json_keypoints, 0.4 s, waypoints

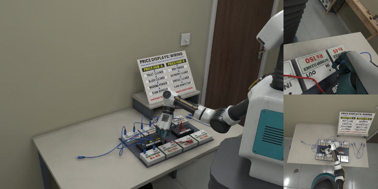R 468 -306 57, 0 0 -100, -7 100 0, 41, tips 14 8 117, 15 86 118, 6 43 74, -10 40 65, -21 39 60. Base. Camera 30 861 899, 41 -81 -42, -89 -46 2
{"arm": {"points": [467.8, -306.3, 177.5, 470.3, -337.0, 57.5, 465.8, -275.9, 57.4], "thumb": [14.0, 8.2, 116.8], "index": [14.9, 85.7, 117.8], "middle": [6.2, 43.3, 74.3], "ring": [-9.7, 40.2, 65.5], "little": [-21.3, 38.6, 59.5]}, "base": [0.0, 0.0, 0.000]}

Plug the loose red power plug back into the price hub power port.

{"arm": {"points": [465.7, -307.0, 281.9, 469.7, -337.8, 161.9, 465.7, -276.1, 161.9], "thumb": [14.9, 8.2, 116.8], "index": [14.7, 86.6, 118.0], "middle": [6.2, 43.4, 74.6], "ring": [-9.7, 40.1, 66.4], "little": [-21.1, 38.6, 59.8]}, "base": [0.1, 0.1, -0.001]}
